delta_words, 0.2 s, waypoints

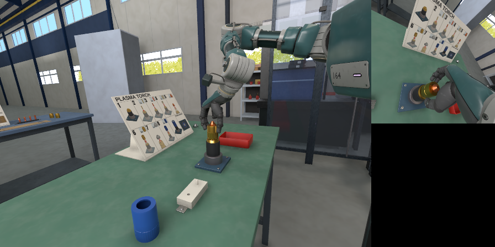R 85 174 608, 0 100 0, -53 0 85, 48, tips 14 15 124, 23 78 125, 6 79 125, -10 41 59, -21 39 53. Base. Camera 1176, -2 24 97, 100 6 0

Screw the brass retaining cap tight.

R right 1 away 1 ccw 27 open 1t501500501i500501500m500499501r500499505l500500502 B500500500
